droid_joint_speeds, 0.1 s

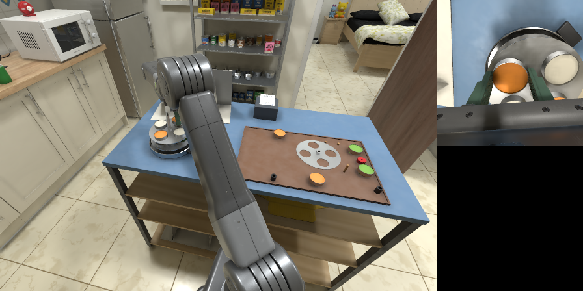R joints -50 55 42 0 82 106, 546 477 109, 0 0 -100, -83 -56 0, 52. Torso joints 406. Base. Camera -90 34 616, 70 28 -66, 37 -93 0

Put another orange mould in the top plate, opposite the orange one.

[0.01, 0.04, 0.02, 0.00, -0.04, -0.01, 0.42, 0.000, 0.000, 0.000, 0.00]
